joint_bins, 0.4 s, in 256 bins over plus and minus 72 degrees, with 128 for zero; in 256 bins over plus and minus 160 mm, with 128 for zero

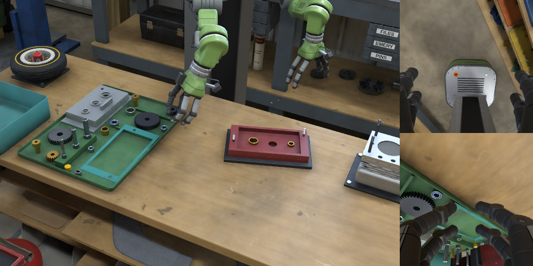R joints 31 12 30 84 91 151 86, 440 -532 99, -8 -43 -90, 98 -21 1, 25, tips 18 -20 147, 18 21 147, -18 21 147, -18 -21 147. L joints -26 -38 82 65 125 141 -118, 386 46 31, 0 0 -100, 0 -100 0, 126, tips 18 74 147, 18 -74 147, -18 -74 147, -18 74 147. Torso joints 678. Base. Camera 1546 -1172 984, -67 44 -60, 54 84 2

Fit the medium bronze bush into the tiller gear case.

148 128 123 135 147 110 120 51 128 128 128 128 128 128 128 128 128 128 128 128 128 128 128 128 128 128 128 255 128 128 128 128 128 128 128 128 128 128 128 128 128 128 128 128
